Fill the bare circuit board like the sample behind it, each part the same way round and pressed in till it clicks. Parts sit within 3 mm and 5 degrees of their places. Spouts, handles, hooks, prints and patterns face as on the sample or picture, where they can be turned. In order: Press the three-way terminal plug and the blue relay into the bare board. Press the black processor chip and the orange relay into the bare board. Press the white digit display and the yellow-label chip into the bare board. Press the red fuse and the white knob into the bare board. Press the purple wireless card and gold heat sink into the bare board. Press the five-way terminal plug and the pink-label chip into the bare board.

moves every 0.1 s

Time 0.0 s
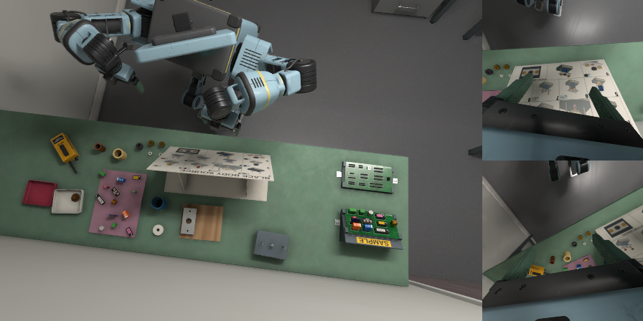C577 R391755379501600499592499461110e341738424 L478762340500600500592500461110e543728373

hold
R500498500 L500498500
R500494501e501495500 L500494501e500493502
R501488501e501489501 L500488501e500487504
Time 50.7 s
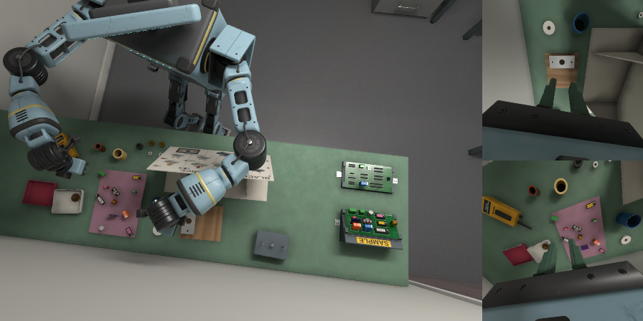C577 R348771306500600500597500476025e323719378 L434771263500600500534500594025e497720308

B491463447
B492464447
B492465449
B492466451
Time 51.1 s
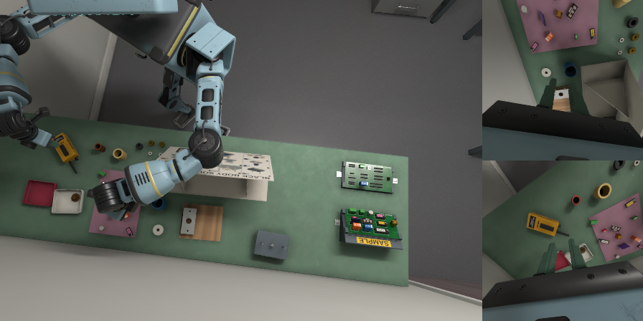C577 R318771332500600500592500461025e304720407 L396771275500600500549500587025e466720310

B492467453
B493469454
B493470456
B493471459
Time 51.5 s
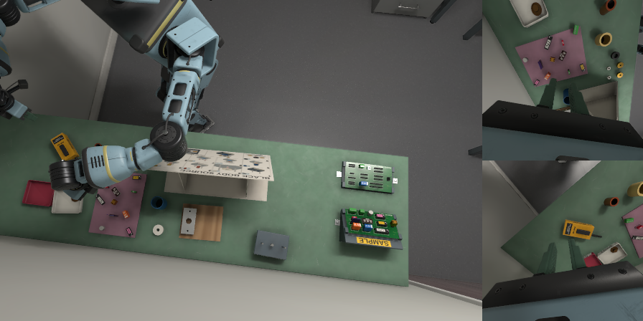C577 R295771358500600500585500448025e292719434 L365771291500600500561500580025e438720316

B494473462
B495475464
B495477466
B495478468
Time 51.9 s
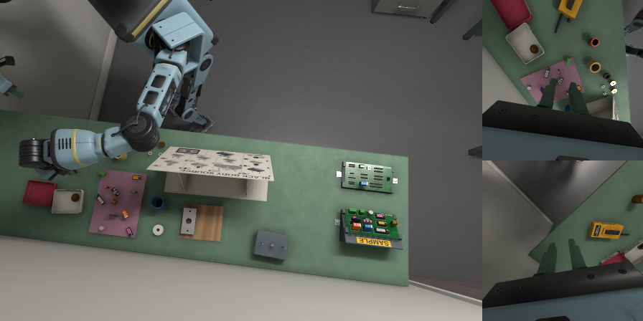C577 R279771381500600500579500439025e285719457 L341771307500600500569500572025e417720323

B496480471
B496482474
B496484477
B497486479
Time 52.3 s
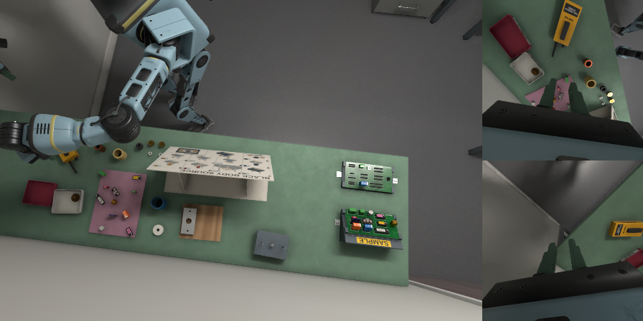C577 R270771399500600500574500433025e282720474 L326771320500600500575500566025e403720330

B498488483
B498490486
B498492489
B499494492
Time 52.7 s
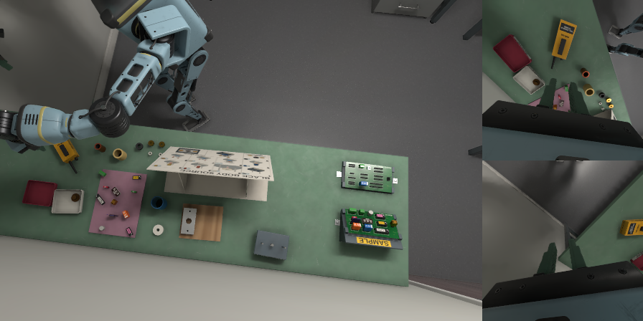C577 R265771409500600500571500429025e281720483 L317771327500600500578500563025e395720334

B500497495
hold
hold
hold
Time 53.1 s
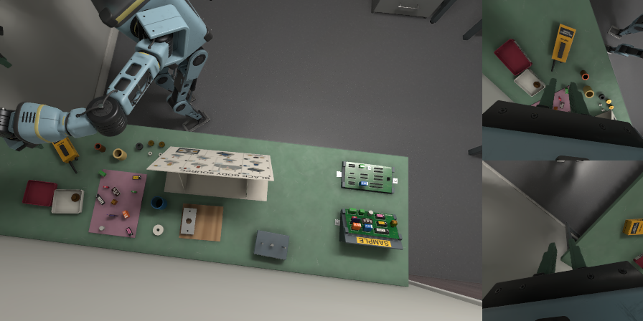C577 R264771410500600500570500429025e280720485 L316771328500600500578500562025e393720334

hold
hold
hold
hold
hold
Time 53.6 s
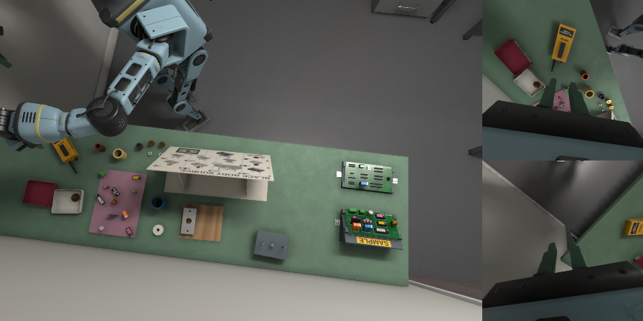C577 R264771410500600500570500429025e280719485 L316771328500600500578500562025e393720334

R500502500500502500500 L502500498
R500506500500504500500 L503500495
R500512500500507500500 L506500491
R500517500500510500500 L509501486
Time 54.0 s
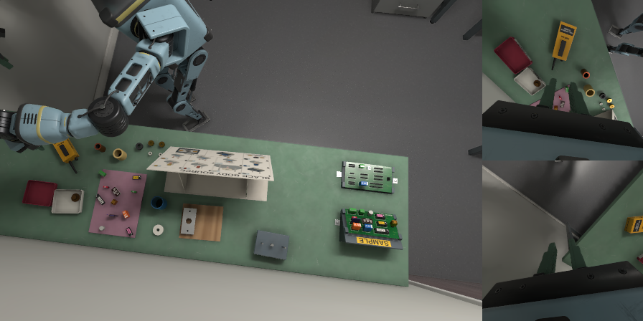C577 R264774410500600500566500425025e280721485 L317771326500600500578500562025e394721334

R500522501500512500500 L513505481
R501526500500513500500 L516510476500499500500
R501525500500513500500 L519515473
R500523500500514500500 L521520469
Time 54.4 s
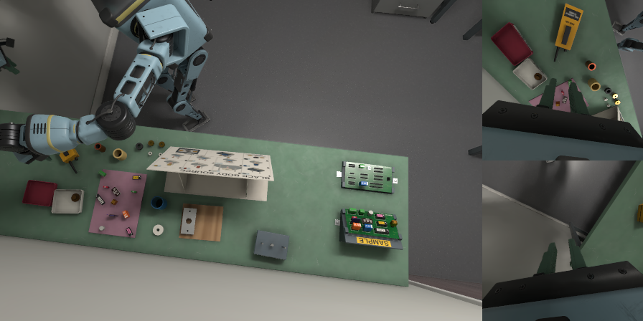C577 R264784410500600500550500414025e279726485 L324775317500600500578500563025e400723332

R499517500500514500500 L521527469
R500512500500514500500 L522533468500499500500
R501506500500513500500 L522535468
R500502500500513500500 L521536468
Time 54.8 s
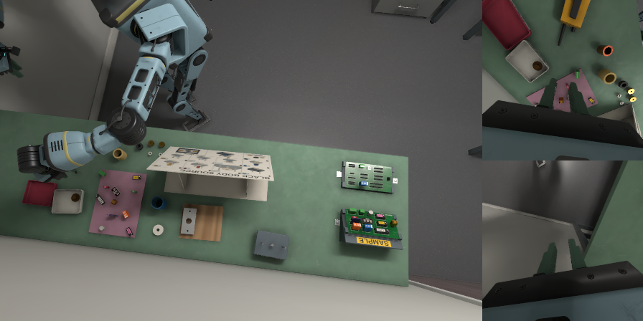C577 R264790410500600500531500405025e279728485 L333788303500600500577500564025e406730329

R500500500500514500500 L521538469
R500500499500513500500 L520537470
R500500499500513500500 L519534473499499500500e501512499
R500500500500514500500 L516531476
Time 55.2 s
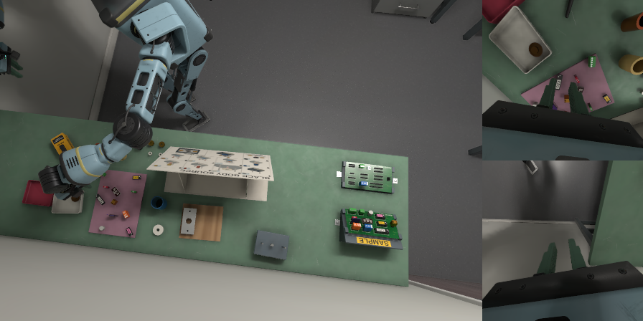C577 R264790410500600500514500401025e279728485 L341803291500600500577500564025e408737329

R500500501500513500500 L512524482
R500500501500511500500 L509519487
R500500500500508500500 L505512491
R500500500500505500500 L503508496
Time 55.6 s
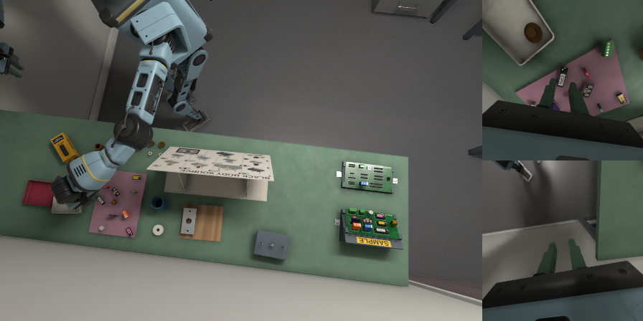C577 R264790410500600500495500400025e279728485 L346813283500600500577500564025e406741329

hold
L501501499
hold
hold
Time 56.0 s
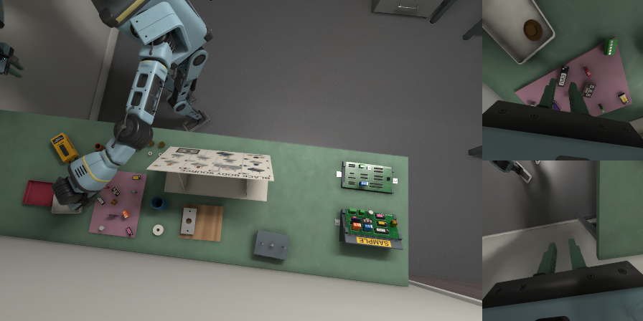C577 R264790410500600500493500400025e279728485 L346814283500600500577500564025e406742329

L500503501
L500506501501499499500
L500510500
L500513500500500500500
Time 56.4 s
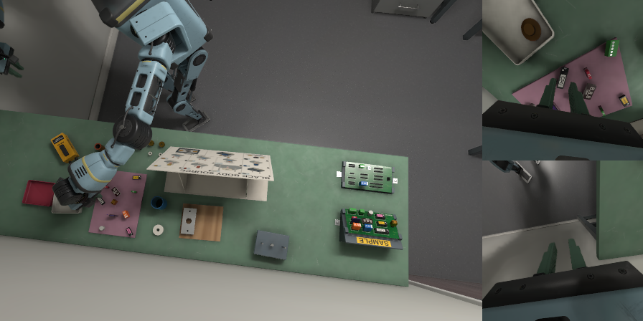C577 R264790410500600500493500400025e279728485 L346817283501600501576499565025e405743329

L500516500
L500516500
L500511500
L500507500
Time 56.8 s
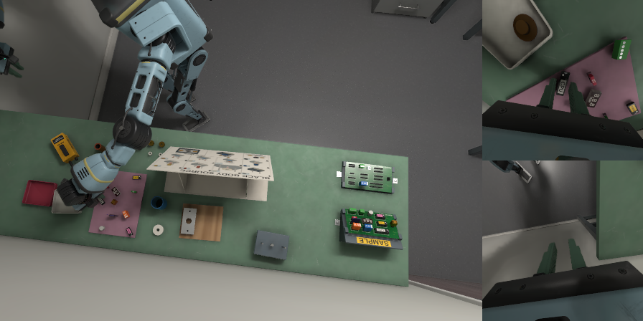C577 R264790410501600500493500400025e279728485 L346823283500600501576499565025e404746330

L500503500
L500501500
L500500500500500500475
hold
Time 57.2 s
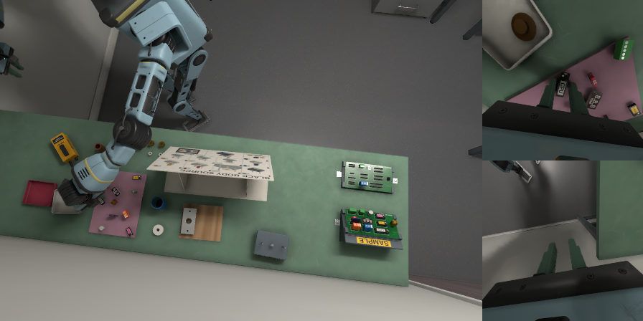C577 R264790410500600500493500400025e279728485 L346824283500600500576499565025e404746330

L500500500
hold
hold
hold
R500500500500503500500 L500497500
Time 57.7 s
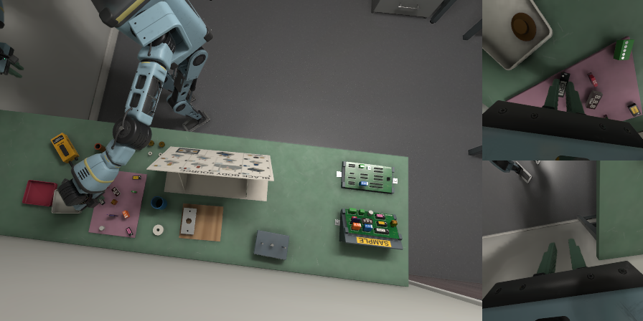C577 R264790410500600500493500400025e279728485 L346824283500600501576499565014e404746330

R500500500500507500500 L500493500
R500500500500512501500e501495499 L500487500
R500500500500518501500 L500482501500499500500
R500499500500524500500 L498475504500497500500
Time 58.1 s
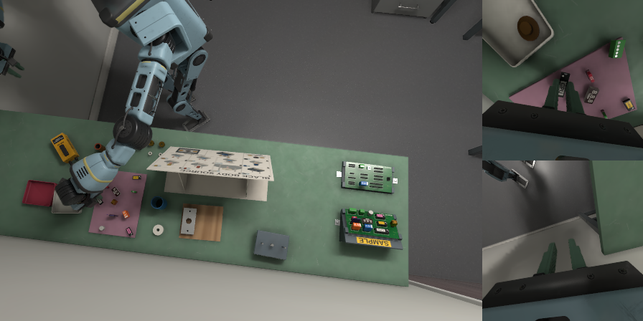C577 R264790410500600500475500403025e279726485 L346818283500600500576500565014e405744329

R500500500500528500500 L496470509500495500500
R500500500500530500500 L494464515500491500500
R500500500500530500500 L492462520501488500500
R500500500500531500500 L488460526501486500500
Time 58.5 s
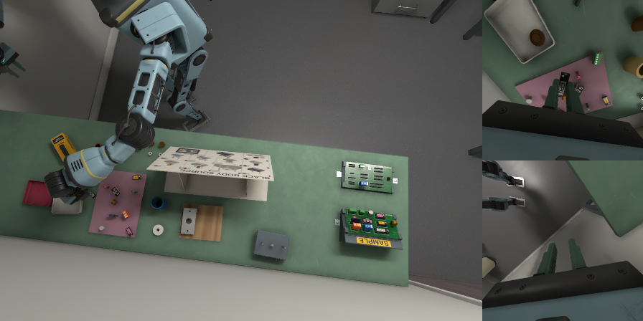C577 R264790410500600500436500423025e279726484 L344803289500600500567500574014e410736328

R500500500500531500500 L486460531500486499500e503480500
R499500500500531501500 L484459535500486499500e500479501
R499500500500531501500 L484461536501485500500e499481502
R500500500500531500500 L485464533501485500500
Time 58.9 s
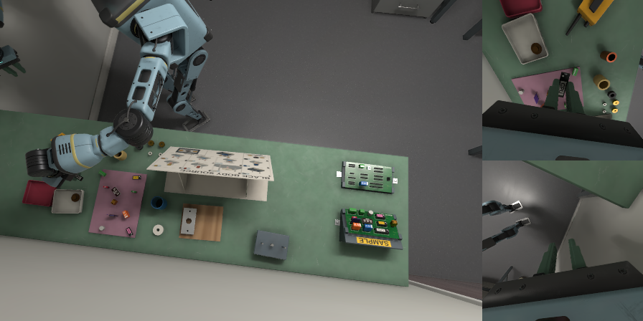C577 R264790410500600500408500460025e280725484 L338786304500600500549500587014e411728329

R501500500500530500500e501495499 L487467530500486500500
R500500500500525500500 L489473525500487500500
R500500500500520500500 L492478519501488500500
R500499499500515501500 L494485512501491500500
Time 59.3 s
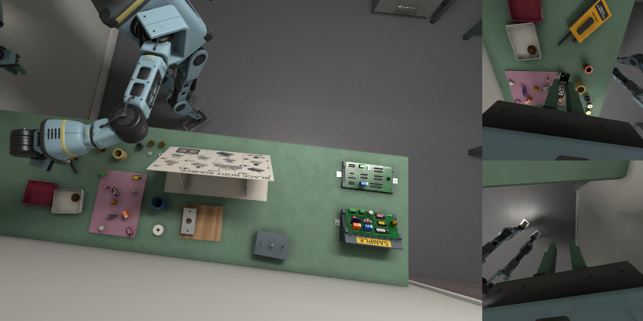C577 R264790411501600500400501494025e280724484 L333775314500600500533500594014e409723330

R500500499500509501500 L497492506500494500500
R500500500500504500500 L499497503
hold
L500500500
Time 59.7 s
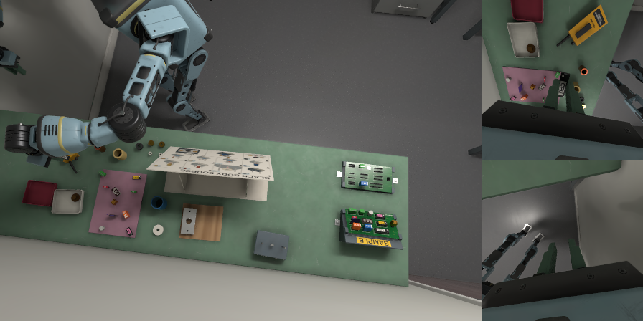C577 R264790410500600500400500506025e280723484 L332771316500600500526500597014e408722330

hold
hold
B501502505
B503507512
B505512521
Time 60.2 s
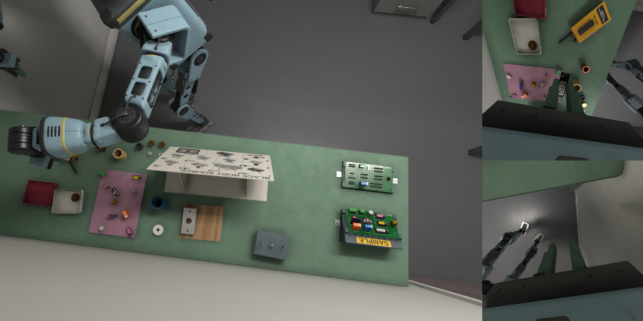C577 R266790406500600500400500504025e280723481 L336771314500600500524500597014e411722329

B507516530
B509520539
B510525547
B511529553
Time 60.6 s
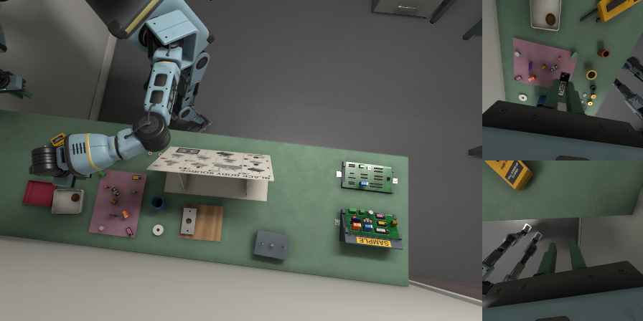C577 R277790380500600500400500491025e281723458 L358771297500600500511500599014e428722322

B512531557
B514533562
B514536567
B514537570
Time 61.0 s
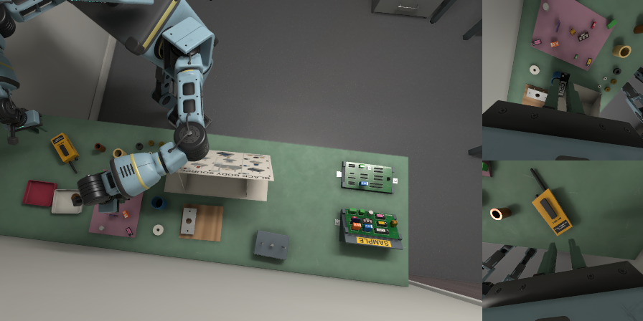C577 R296790347500600501403500475025e289723422 L390771279500600500495500600014e458722315

B515539572
B515539571
B515538570
B514537569
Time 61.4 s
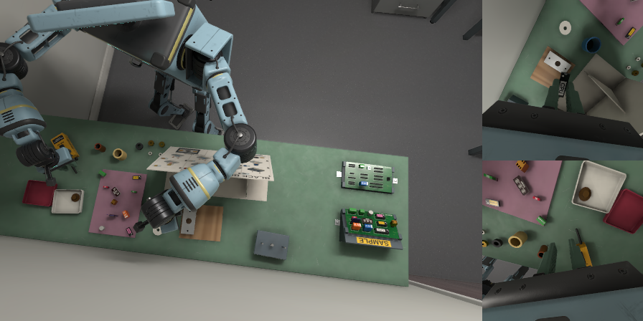C577 R334790307500600501412500452025e306723382 L442772263500600500471500596014e494722315

B514535566
B513533561
B512531557
B511527551
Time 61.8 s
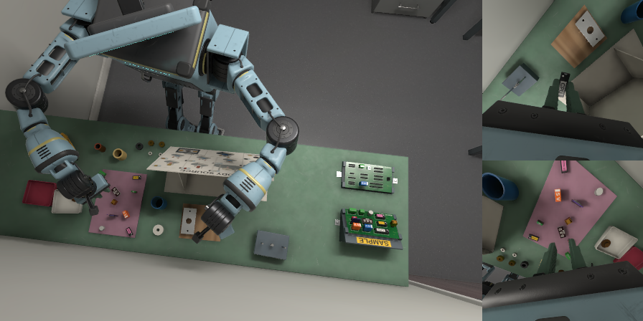C577 R364790285500600501421500439025e328723351 L477772259500600500456500590014e525722320

B509523544
B508519536
R499500501 B506515528
B505510520
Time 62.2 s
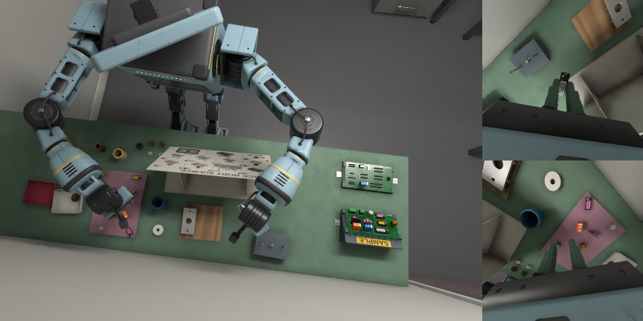C577 R389790273500600501429500430025e344723335 L504772261500600500445500584014e543722327

B502505510
hold
hold
hold
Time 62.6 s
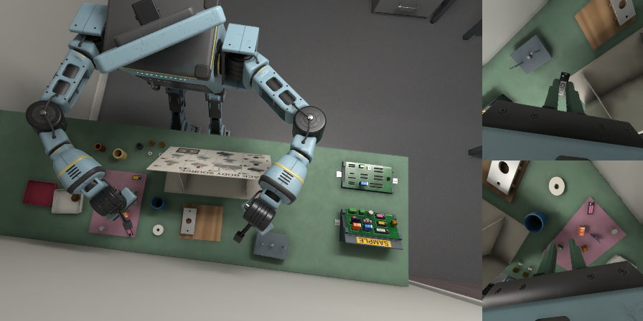C577 R391790273500600500430500429025e346723332 L506771262500600500444500583014e546722328

hold
hold
R498503499500502500500 L497497500500498500500
R494508498500504500500 L491491501500495500500
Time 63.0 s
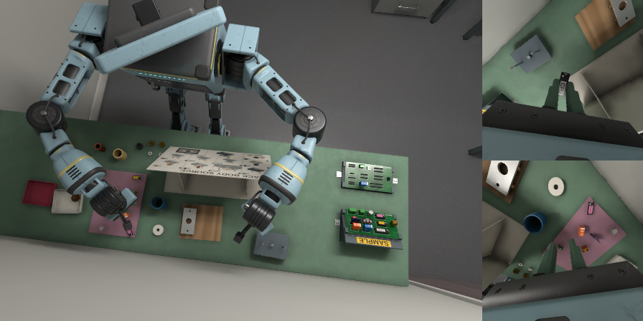C577 R390791272500600500428500430025e346723332 L505771262500600500443500582014e546722328

R488516495500507500500 L484484502500491500500
R483523493500510500500 L477480502500487500500
R479530492500511500500 L471481502500485500500
R477534491499511500500 L469486502500484500500
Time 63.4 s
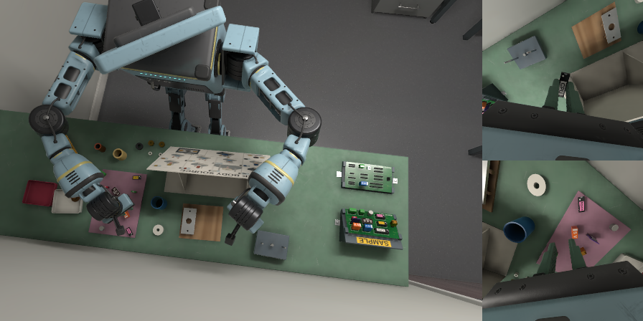C577 R383802269500600501419500441025e344729332 L495763263500600500428500569014e541718325

R479532491499511500500 L472492502500484500500
R484526493499510500500 L478496502500486500500
R491518496500507500500 L487499501500489501500
R496511498500503500500 L494500500500493501500
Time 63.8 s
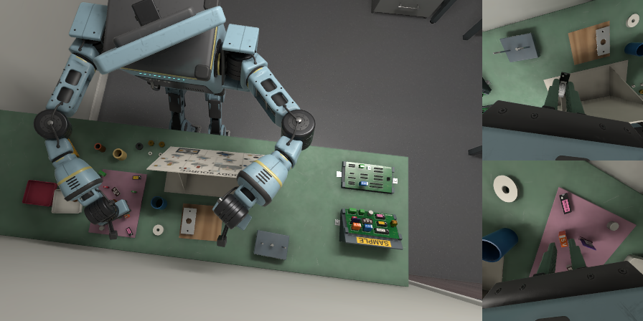C577 R376812266500600500412500452025e343736332 L487761263500600500416500554014e536716323

R499504499
hold
R500500500
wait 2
R500501500500501500500
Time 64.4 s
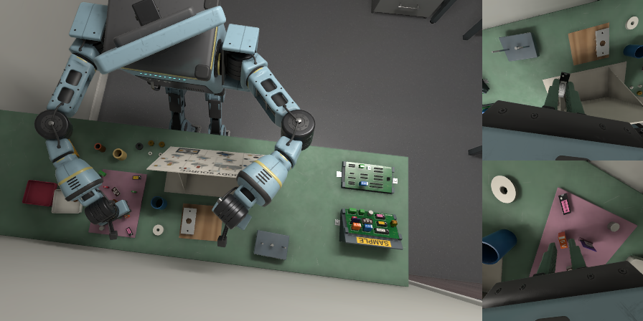C577 R376813266500600500412500452025e343737332 L487761263499600500415500553014e536716323

R499503500
R499508500
R499511500
R500511500
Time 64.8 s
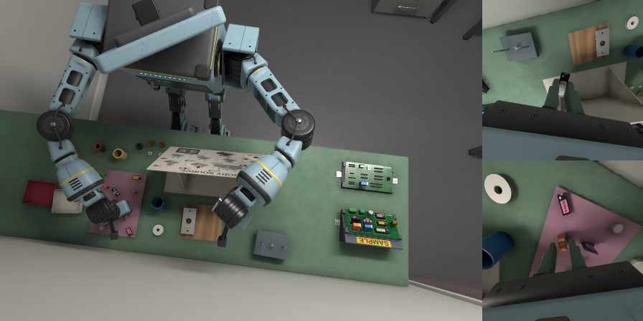C577 R376816266500600500412500453025e344739332 L487761263500600500415500553014e536716323

R500510500
R500509501
R500506500
hold
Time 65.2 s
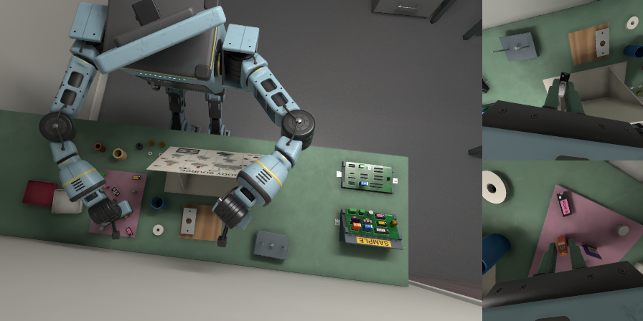C577 R376819266500600500412500453025e344741332 L487761263500600500415500553014e536716323

hold
R500500500500500499476
hold
R499500500500500500500
